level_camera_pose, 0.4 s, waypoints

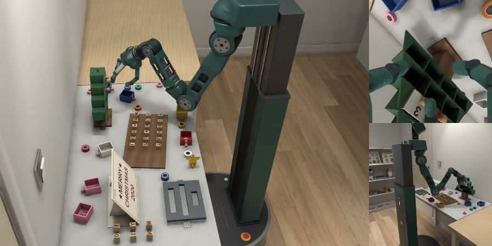R -246 1051 1537, -52 85 -7, 41 18 -90, 69, tips 0 -43 153, 37 21 152, -37 21 153. Base. Camera 1228, 3 64 76, 100 -4 0
R439763634448585493541518410069t500500500i500500500m500500500 B500500500

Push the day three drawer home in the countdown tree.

R437763634448585493541518410069
